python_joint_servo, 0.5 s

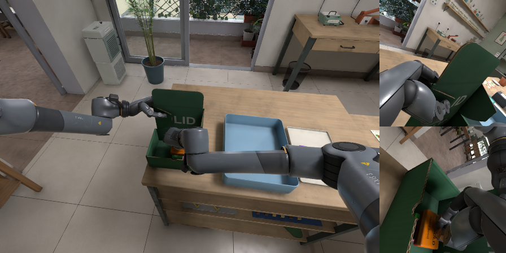R joints 53 37 -83 104 15 -50 32, 540 47 852, 37 -18 -91, 47 88 2, 0, tips 15 39 123, 24 49 123, 6 52 124, -13 52 121. L joints 79 55 -123 77 44 50 115, 610 97 959, -37 -86 -36, -92 40 0, 7, tips 18 -41 120, 25 -64 123, 6 -65 122, -14 -68 121. Torso joints 685. Base. Head 0 49. Camera 125 0 1438, 66 0 -75, 0 -100 0
right.servo_j([0.924, 0.652, -1.454, 1.821, 0.267, -0.871, 0.561])
right.gripper.move(0.000)
right.move_thumb(0.015, 0.039, 0.123)
right.move_index(0.024, 0.049, 0.123)
right.move_middle(0.006, 0.052, 0.124)
right.move_ring(-0.013, 0.052, 0.121)
left.servo_j([1.382, 0.959, -2.144, 1.345, 0.773, 0.877, 2.002])
left.gripper.move(0.007)
left.move_thumb(0.018, -0.041, 0.120)
left.move_index(0.025, -0.064, 0.123)
left.move_middle(0.006, -0.065, 0.122)
left.move_ring(-0.014, -0.068, 0.121)
torso.move(0.685)
base.move(0.000, 0.000, 0.000)
head.move(0.000, 0.850)

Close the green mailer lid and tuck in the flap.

right.servo_j([0.915, 0.643, -1.467, 1.794, 0.268, -0.862, 0.559])
right.move_thumb(0.015, 0.042, 0.122)
right.move_index(0.024, 0.055, 0.125)
right.move_ring(-0.013, 0.051, 0.121)
left.servo_j([1.389, 0.933, -2.165, 1.301, 0.767, 0.898, 2.061])
left.gripper.move(0.000)
left.move_thumb(0.019, -0.061, 0.112)
left.move_index(0.023, -0.044, 0.117)
left.move_middle(0.006, -0.059, 0.121)
left.move_ring(-0.014, -0.061, 0.121)
torso.move(0.684)
base.move(0.000, 0.000, 0.001)
